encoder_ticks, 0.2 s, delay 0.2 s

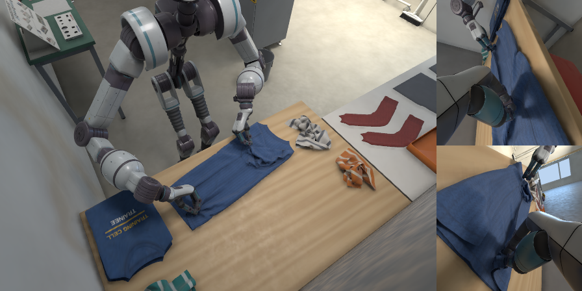R joints 23 47 -3 107 84 -66 -100, 626 -343 838, 58 8 -81, -14 99 0, 0, tips 21 52 153, 29 69 155, 6 55 152. L joints 17 33 -30 140 16 -66 -36, 481 77 849, 56 17 -81, -30 95 0, 0, tips 21 -52 153, 30 -66 155, 6 -63 154. Torso joints 491. Base. Camera 1043 -495 1971, -46 32 -83, 57 82 0
2310,2585,2009,3269,3007,1300,912,0,21,52,153,29,69,155,6,55,152,2244,2425,1703,3638,2233,1294,1643,0,21,-52,153,30,-66,155,6,-63,154,491,0,0,2048

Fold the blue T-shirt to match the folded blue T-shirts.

2319,2586,2004,3263,3008,1294,921,0,24,78,141,29,49,147,6,51,149,2244,2425,1703,3637,2234,1295,1642,0,22,-54,152,30,-64,154,6,-63,154,491,0,0,2048
